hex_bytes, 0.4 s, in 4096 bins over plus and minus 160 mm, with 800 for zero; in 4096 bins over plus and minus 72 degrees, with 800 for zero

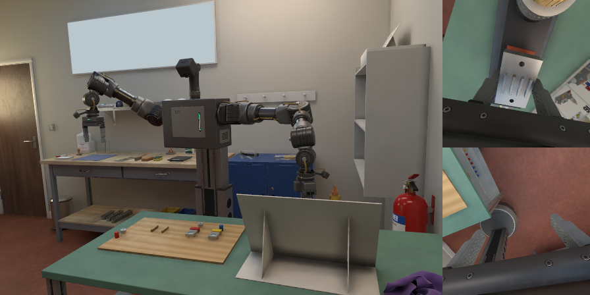R -659 167 1682, 0 100 0, -88 0 47, 110. L 318 431 1246, 0 100 0, 3 0 -100, 54. Base. Camera 557, -1 14 99, 100 4 0

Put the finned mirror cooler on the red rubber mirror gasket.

8008008008008008000007FD7F687E8008008009A0800800800
